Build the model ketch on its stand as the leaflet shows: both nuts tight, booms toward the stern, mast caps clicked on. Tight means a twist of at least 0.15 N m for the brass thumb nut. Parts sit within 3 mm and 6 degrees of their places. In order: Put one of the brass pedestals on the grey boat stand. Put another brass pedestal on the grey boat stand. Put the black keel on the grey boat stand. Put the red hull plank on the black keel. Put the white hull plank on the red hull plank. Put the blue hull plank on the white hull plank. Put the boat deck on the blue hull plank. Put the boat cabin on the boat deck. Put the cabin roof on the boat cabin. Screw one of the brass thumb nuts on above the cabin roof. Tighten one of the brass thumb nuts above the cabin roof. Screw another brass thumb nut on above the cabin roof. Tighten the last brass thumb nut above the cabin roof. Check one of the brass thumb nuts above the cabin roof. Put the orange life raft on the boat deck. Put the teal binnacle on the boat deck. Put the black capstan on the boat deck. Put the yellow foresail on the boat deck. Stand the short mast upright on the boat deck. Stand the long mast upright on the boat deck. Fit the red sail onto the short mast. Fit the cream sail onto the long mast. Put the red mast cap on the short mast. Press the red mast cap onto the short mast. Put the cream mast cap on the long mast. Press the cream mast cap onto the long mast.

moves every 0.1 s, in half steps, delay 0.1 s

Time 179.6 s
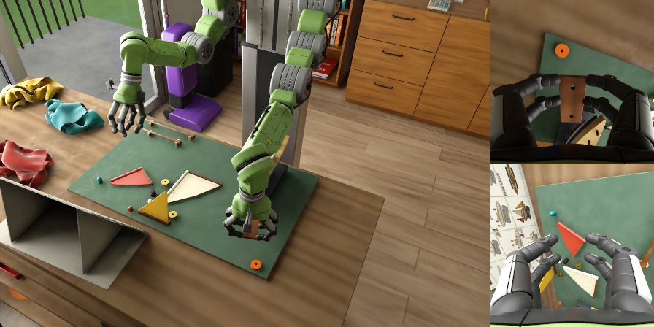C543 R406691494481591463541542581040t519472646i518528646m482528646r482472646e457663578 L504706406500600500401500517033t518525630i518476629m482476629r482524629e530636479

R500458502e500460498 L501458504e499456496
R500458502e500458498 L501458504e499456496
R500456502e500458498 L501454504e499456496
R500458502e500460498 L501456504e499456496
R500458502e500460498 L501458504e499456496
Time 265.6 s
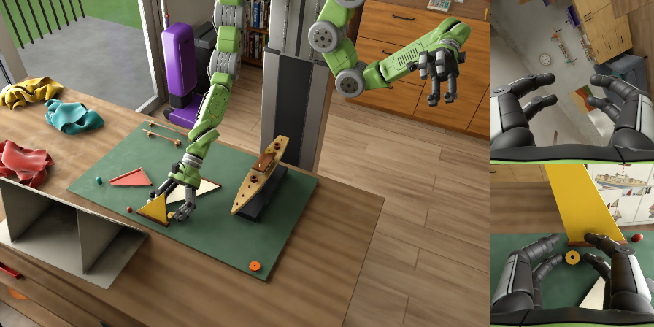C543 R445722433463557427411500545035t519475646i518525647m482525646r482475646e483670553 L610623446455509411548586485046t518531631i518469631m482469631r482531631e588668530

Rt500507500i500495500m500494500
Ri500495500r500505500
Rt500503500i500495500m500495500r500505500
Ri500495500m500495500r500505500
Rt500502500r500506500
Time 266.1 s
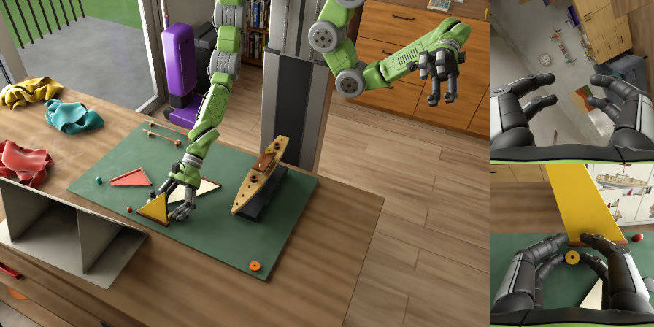C543 R446722433463557427411500545019t519483646i518518647m482518647r482477647e483670553 L610623446455509411548586485046t518531631i518469631m482469631r482531631e588668530

Rr500506500
Ri500498499r500503499
Rt500504499i500494498m500493498r500508497
Rt500507498i500489496m500488496r500513496
Rt500507497i500489496m500487495r500514495
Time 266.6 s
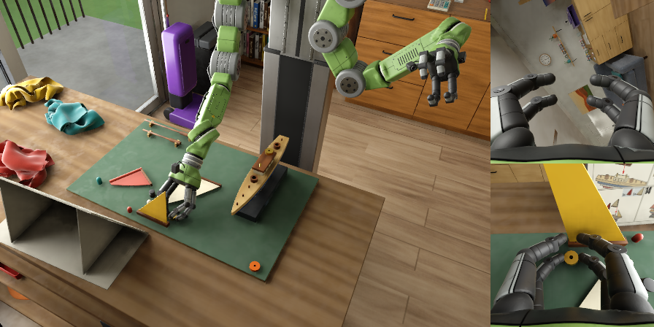C543 R446722433463557427411500545007t519488645i518511645m482517647r482480647e483670553 L610623446455509411548586485046t518531631i518469631m482469631r482531631e588668530

Rt500496501i500505502m500499500r500505500
R501500506t500494502r500506500
R510490514r500507500
R524478523r500507499
R551464525m500496499r500507498
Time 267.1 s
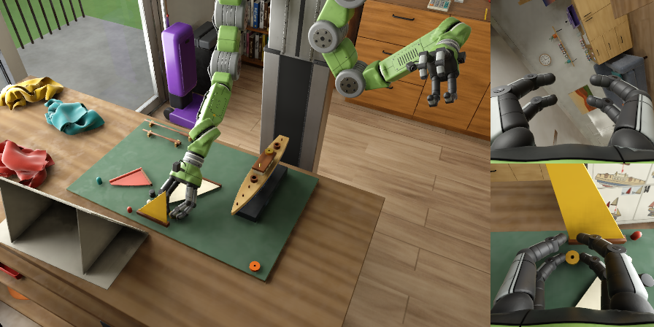C543 R448720436463557427411500545015t519484646i518515647m482519648r482482648e484671557 L609623446455510411548586485046t518531631i518469631m482469631r482531631e588668530

R574462523r500507498
R576474515m500494498r500507498
R563494505r500507498
R537514501m500493498r500507498
R513522501m500492498r500508497
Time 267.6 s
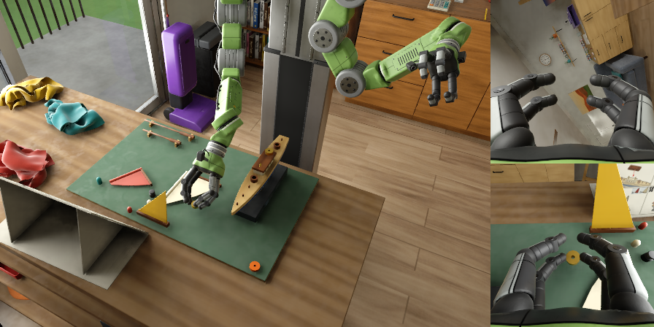C543 R465718439463557427411500545015t519484646i518515647m482519648r482482648e488672561 L610623446455509411548586485046t518531631i518469631m482469631r482531631e588668530

R503514503
Rm500491497
Rm500490497r500508497
R499498502
Rm500489496r500509497
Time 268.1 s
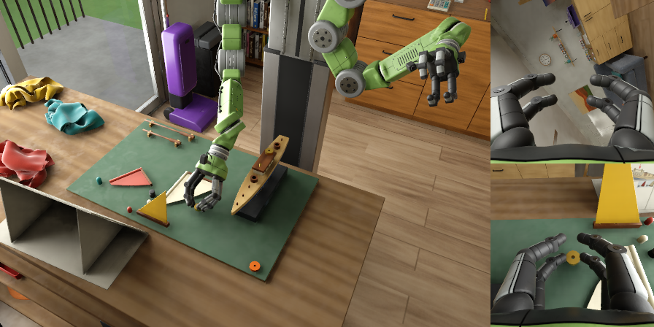C543 R465719439463557427411500545015t519484646i518515647m482519648r482483647e488672561 L610623447455509411548586485046t518531631i518469631m482469631r482531631e588668530

hold
Rm500488496
Rm500488496r500510497
R500504502
R500518502m500487495
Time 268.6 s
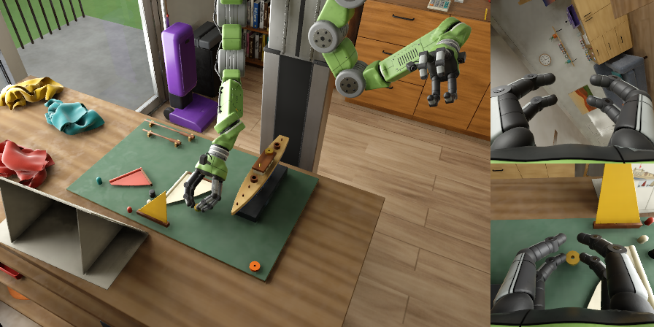C543 R465719439463557427411500545015t519484646i518515647m482519647r482482647e488672561 L610623446455509411548586485046t518531631i518469631m482469631r482531631e588668530

R500524500r500511496
Rm500486495
R500502502r500512496
Rr500512496
Rm500486495
Rt500499500i500502500
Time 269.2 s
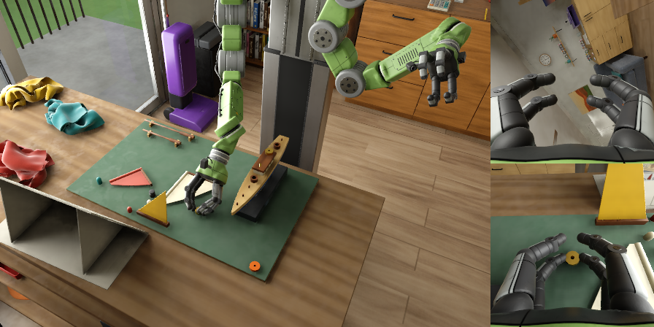C543 R465722438463557427411500545015t519484646i518515647m482518647r482482647e488672560 L610623446455509411548586485046t518531631i518469631m482469631r482531631e588668530

Rt500493500i500507500m500492496r500506496
Rt500492500i500508500m500495496r500503496
Rm500496497r500502496
Rm500497498r500502498
Rm500498499r500502499
Rm500499499r500501500
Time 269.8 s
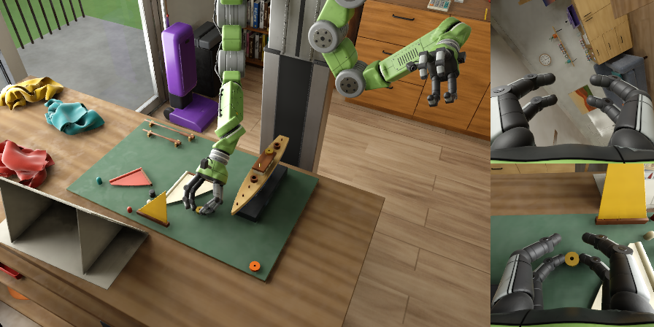C543 R465723438463557427411500545031t519476646i518523647m482518645r482480644e488672560 L610623446455509411548586485046t518531631i518469631m482469631r482531631e588668530

Rm500501500
Rm500501500r500500501
Rm500502501r500499501
Rm500502501r500498501
Ri500501500m500504501r500497501
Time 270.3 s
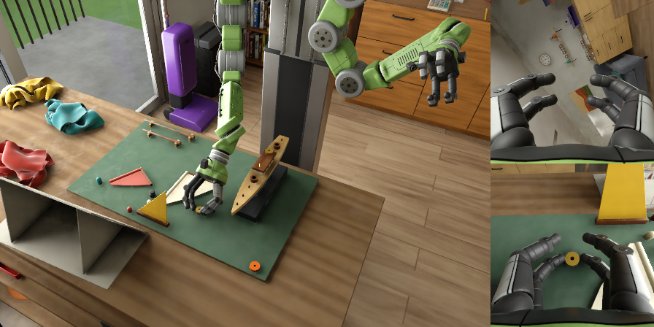C543 R465723438463557427411500545032t519476646i518524647m482520645r482479645e488672560 L610623446455509411548586485046t518531631i518469631m482469631r482531631e588668530

R499486504t500498500i500502500m500505501r500495501
R499468504i500502500r500495501
R499448502506500499500
R498434500514498497500m500502500
R499444502530494495500
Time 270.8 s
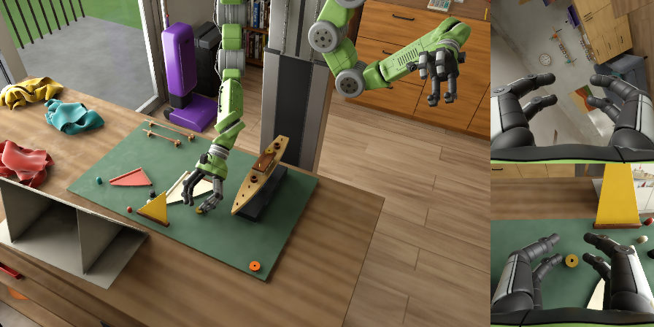C543 R465713439464561429411499545035t519474646i518526647m482525646r482474647e488670560 L610623446455509411548586485046t518531631i518469631m482469631r482531631e588668530

R498470509551490490500
R498490511564486484500
R500504510568482481500
R500510508565480478500
R499510506564480476500
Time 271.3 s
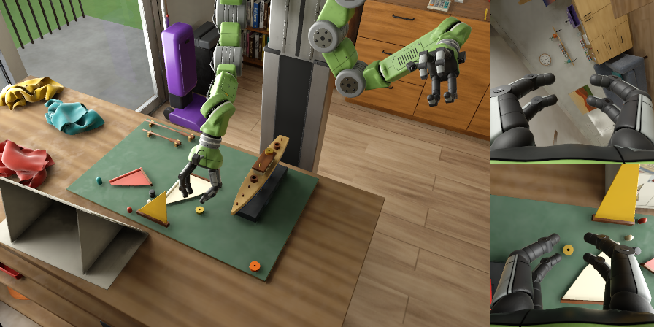C543 R466711441480591463405491530036t519474646i518526647m482526646r482474647e484657539 L610623446455509411548586485046t518531631i518469631m482469631r482531631e588668530

R500510508556482478500
R500508508545486481500
R498508509533490484500
R498504507522492488500
R499502506513496493500
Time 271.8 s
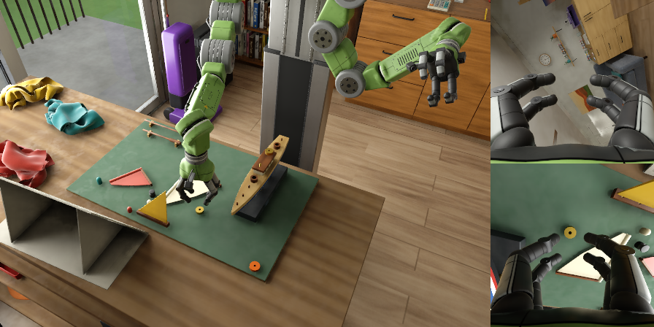C543 R466715444499600503401499514036t519474646i518526647m482526646r482474647e478640517 L610623446455510411548586485046t518531631i518469631m482469631r482531631e588668530

hold
hold
hold
hold
R499502502
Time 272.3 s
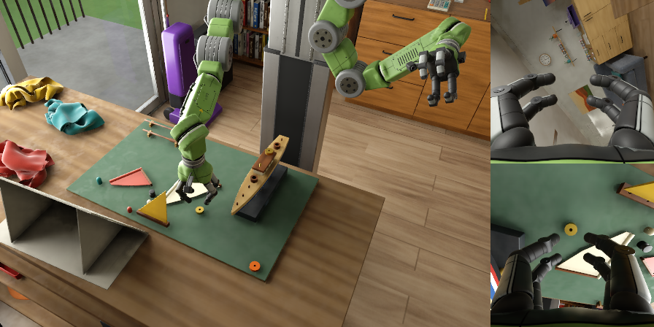C543 R466715444501600507401500513036t519474646i518526647m482526646r482474647e477638515 L610623447455509411548586485046t518531631i518469631m482469631r482531631e588668530

R501516504
R503530505500500502500
R503538505
R501536504
R499528504
